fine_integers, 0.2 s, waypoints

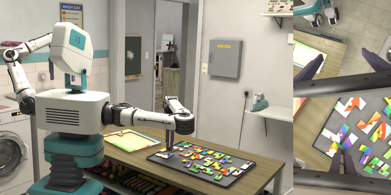R 275 -438 81, 0 0 -100, 2 -100 0, 10. L 356 236 406, 0 0 -100, 0 100 0, 128. Base. Camera -1274 -708 697, 95 25 -21, 26 -97 2
27525,-43797,8060,31413,256,-59,972,35586,23579,40563,8,-31413,-7,12800,0,0,0

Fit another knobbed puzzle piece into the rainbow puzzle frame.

29866,-39919,8560,31339,-2210,-59,0,35602,23583,40557,6,-31409,0,12800,13,0,2
